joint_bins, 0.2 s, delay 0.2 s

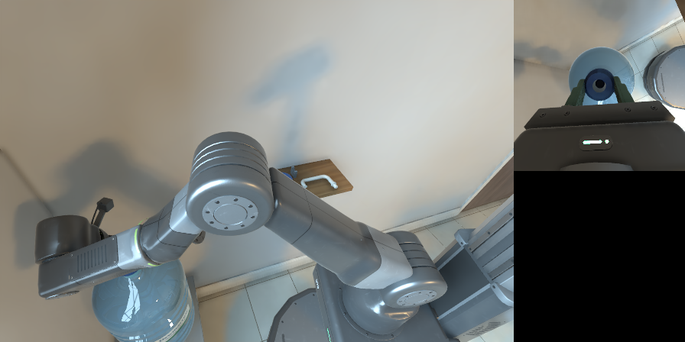R joints -1 60 59 -27 67 111, 704 -136 841, -5 -42 -91, -99 13 0, 51. Torso joints 398. Base. Camera 402 235 1465, -8 -74 -67, -100 5 6

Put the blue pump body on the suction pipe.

128 129 128 128 127 129 95 128 128 128 128
